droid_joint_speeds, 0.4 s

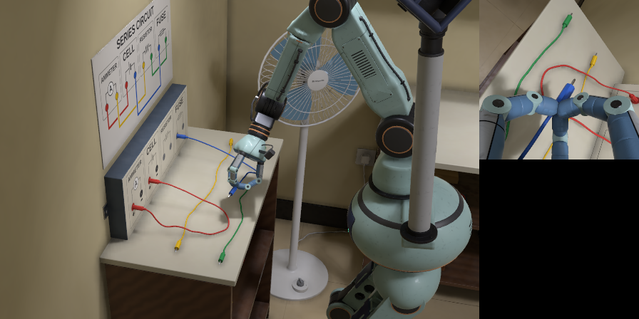R joints 9 23 132 -99 -42 87, 400 100 101, 24 62 -74, 94 5 34, 1, tips 0 -10 133, 5 3 131, -8 6 133. Torso joints 296. Base. Camera 86 1525 1122, 18 -82 -54, -97 -22 2

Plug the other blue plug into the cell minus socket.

[-0.06, 0.00, 0.18, 1.71, 0.18, -0.84, 1.00, 0.000, 0.000, 0.000, 0.000, 0.000, 0.000, 0.000, 0.000, 0.000, 0.000, 0.000, 0.000, 0.000]
